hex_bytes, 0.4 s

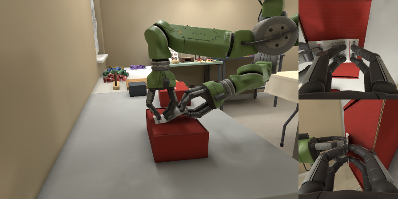R 104 229 660, -92 38 -10, 37 93 4, 0, tips 19 -6 145, 18 5 145, -18 5 146, -18 -5 146. L 33 241 653, 0 100 -1, -99 0 -11, 9, tips 18 13 147, 18 -12 146, -18 -12 146, -18 13 147. Base. Camera 346, -1 28 96, 100 4 0

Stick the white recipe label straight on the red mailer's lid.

7F47FB7EE800800800FFF8016F189F8009708E280097F8E580065691F7FB7F58B7800800800EC3800800800800800800800800800800800800800800800
